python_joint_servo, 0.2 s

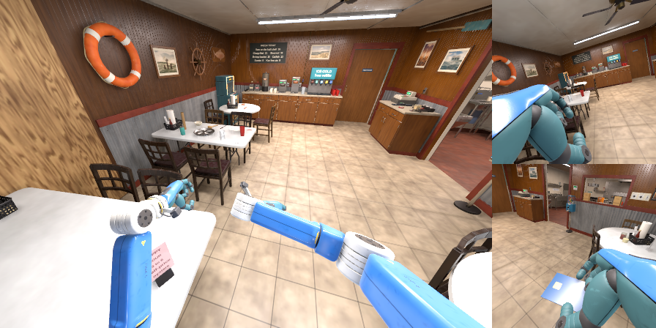R joints 53 22 -58 89 10 -115 154, 635 -97 1142, 57 0 -82, 1 -100 0, 31, tips 16 16 108, 16 78 108, 7 45 62. L joints 13 2 12 124 -157 72 -165, 599 194 1250, 46 -45 -77, -89 -19 -42, 18, tips 17 -24 106, 17 -70 107, 6 -44 74. Torso joints 860. Base. Head 0 31. Camera 147 3 1673, 85 0 -53, 0 -100 0
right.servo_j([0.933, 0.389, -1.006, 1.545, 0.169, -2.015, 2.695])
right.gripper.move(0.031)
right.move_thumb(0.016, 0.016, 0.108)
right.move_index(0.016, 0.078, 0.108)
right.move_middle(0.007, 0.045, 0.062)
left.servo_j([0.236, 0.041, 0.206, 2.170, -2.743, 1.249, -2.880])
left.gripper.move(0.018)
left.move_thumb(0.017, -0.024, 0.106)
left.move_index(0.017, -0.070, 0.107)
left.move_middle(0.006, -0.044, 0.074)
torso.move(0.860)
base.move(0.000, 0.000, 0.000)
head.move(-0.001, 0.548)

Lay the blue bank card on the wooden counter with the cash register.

right.servo_j([0.933, 0.388, -1.007, 1.546, 0.168, -2.016, 2.696])
right.gripper.move(0.015)
right.move_thumb(0.016, 0.020, 0.107)
right.move_index(0.016, 0.074, 0.108)
left.servo_j([0.235, 0.041, 0.207, 2.171, -2.742, 1.248, -2.880])
left.move_thumb(0.017, -0.023, 0.106)
left.move_middle(0.006, -0.044, 0.073)
base.move(0.049, -0.002, -0.056)
